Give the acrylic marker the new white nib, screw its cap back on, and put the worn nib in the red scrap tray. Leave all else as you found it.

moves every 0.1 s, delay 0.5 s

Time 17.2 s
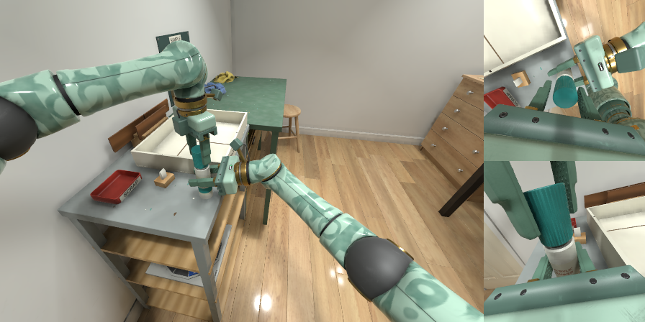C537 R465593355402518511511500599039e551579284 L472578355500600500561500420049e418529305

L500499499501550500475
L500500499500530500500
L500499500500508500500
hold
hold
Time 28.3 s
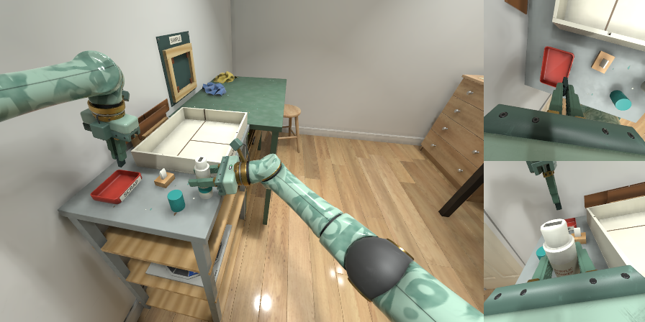C537 R465593355402518511511500599039e551579284 L413583359478598504596522483008e392529292

hold
hold
hold
hold
L500503499
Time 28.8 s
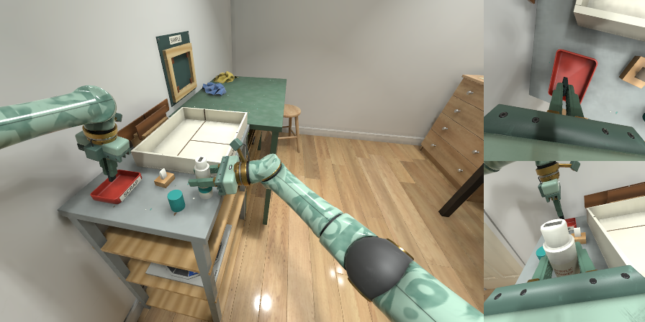C537 R465593355402518511511500599039e551579284 L402596360473596505595527483008e388537290

L500507499
L499511499
L499513499
L499512499
L499508500500499501528
L500504500
L501501499500500500500
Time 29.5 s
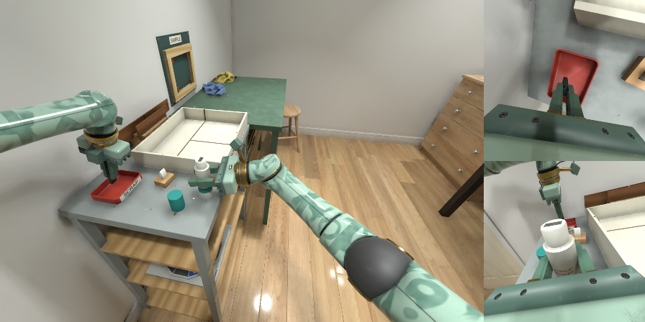C537 R465593355402518511511500599039e551579284 L402599360473596505595527483008e387538290

L500500499
hold
hold
hold
L500498499
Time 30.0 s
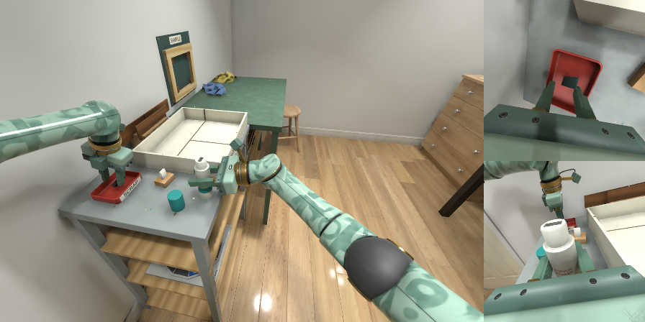C537 R465593355402518511511500599039e551579284 L402604360473596505595528484036e388540291

L501494499
L503490500500501499500
L510485502500502498500
L519481504499503496500e507489504
L531479507498504493500
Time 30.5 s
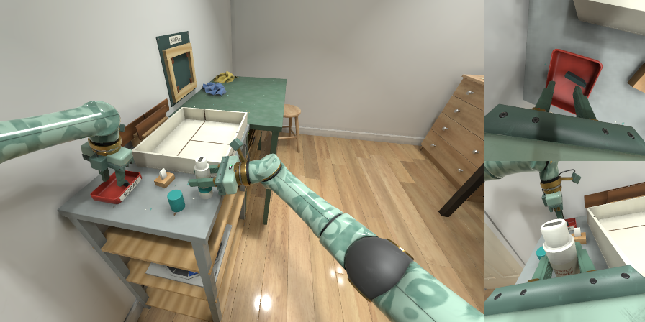C537 R465593355402518511511500599039e551579284 L401604360473596505595528484036e388541291

L541481509498505490494
L549487511498506489500
L551493511497507489500
L544498509497506490500
L533500507498505492500
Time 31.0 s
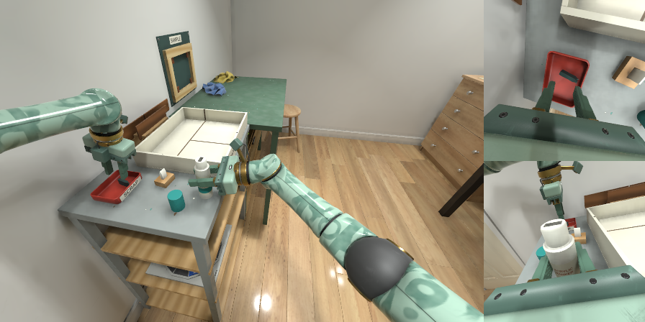C537 R465593355402518511511500599039e551579284 L407597361478597505595523480036e389538292

L520501504499503495500
L510501501
L503500500500500499500
hold
hold
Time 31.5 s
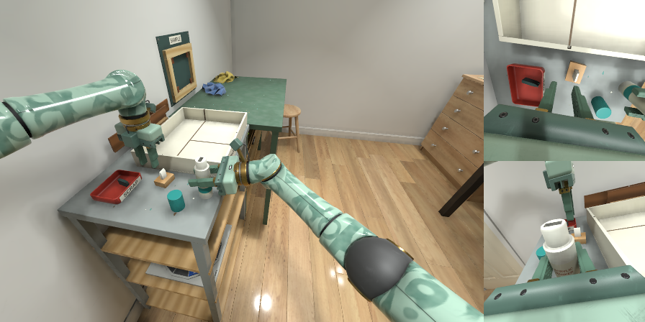C537 R465593355402517511511500599039e551579284 L431592367496600501595504469030e401536300

hold
hold
L501502500
L501506500
L501512500500501500500
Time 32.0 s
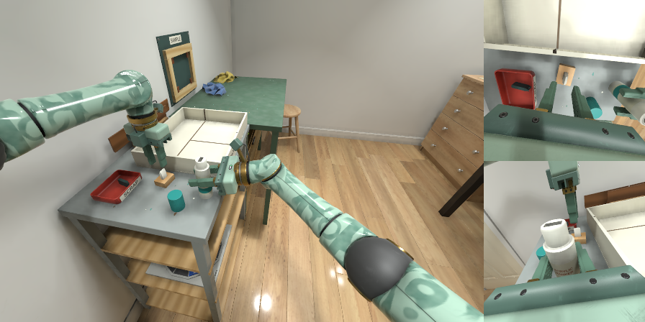C537 R465593355402518511511500599039e551579284 L435593368500600500595500467030e405537301

L501516499
L501518499
L501516500
L501512500
L501506500500500500477
L500503499
hold
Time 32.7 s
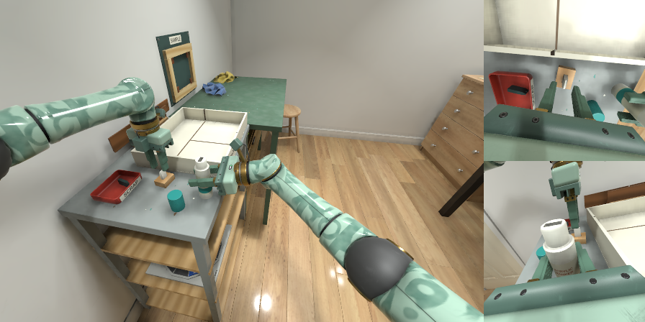C537 R465593355402518511511500599039e551579284 L436598368500600500594500467030e405540302

hold
hold
L500500499500500500497
hold
hold
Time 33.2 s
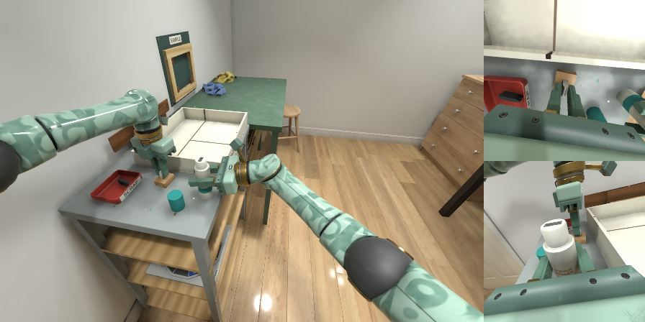C537 R465593355402518511511500599039e551579284 L436604368500600500594500467008e406543302

L500496499
L501490499
L503479499
L506469497
L510458495500499500500e502475499
L515451494500498500500
L522448492500497500500
